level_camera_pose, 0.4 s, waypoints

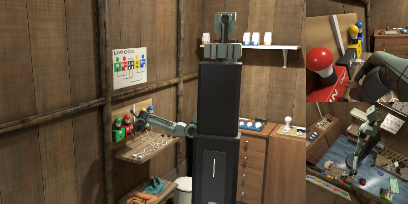R -133 717 2153, -54 76 36, 56 2 83, 9, tips 19 36 148, 21 75 150, 8 54 77, -13 51 68. Base. Camera 843, 0 22 97, 100 0 0
R467679788446576536556502583009t500500500i500500500m500500500r500500500 B500500500

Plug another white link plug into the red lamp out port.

R466679789448578534556501583000t501508498i501492498r500501499
